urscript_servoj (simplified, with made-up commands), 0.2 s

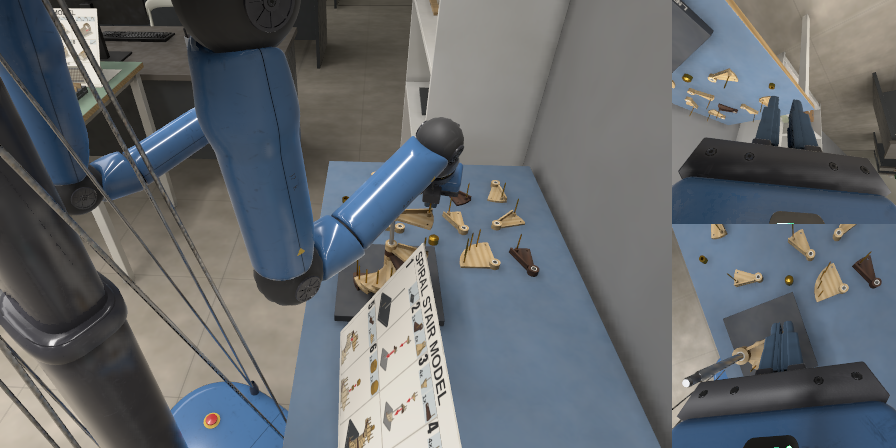R joints 14 -3 116 17 -89 148, 498 -254 983, 46 18 -87, 37 -93 0, 3. L joints -10 -13 116 1 -71 -1, 464 148 934, 52 -10 -85, 18 98 0, 16. Torso joints 786. Base. Camera -225 -547 1544, 62 46 -64, 59 -81 -2
right: servoj([0.2449, -0.0467, 2.0265, 0.2924, -1.5514, 2.5800])
right: rq_move(247)
left: servoj([-0.1683, -0.2266, 2.0258, 0.0105, -1.2467, -0.0109])
left: rq_move(212)
set_torso([0.786])
set_base([0.000, 0.000, 0.0000])

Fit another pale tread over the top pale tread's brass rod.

right: servoj([0.2447, -0.0592, 1.9993, 0.2916, -1.5106, 2.5684])
right: rq_move(255)
set_base([0.000, 0.000, 0.0001])
